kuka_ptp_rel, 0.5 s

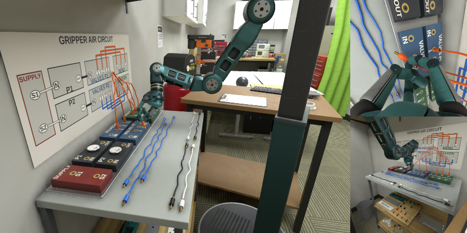R joints -27 23 85 35 -110 47, 478 283 974, 35 30 -89, 91 -33 25, 15, tips 0 30 105, 6 4 149, -9 5 150. Torso joints 814. Base. Camera -162 966 1350, 52 -78 -36, -83 -56 0

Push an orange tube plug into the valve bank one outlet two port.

PTP_REL {A1 -0.87, A2 -2.24, A3 0.96, A4 -18.94, A5 15.73, A6 -22.26}
GRIP(14.2)
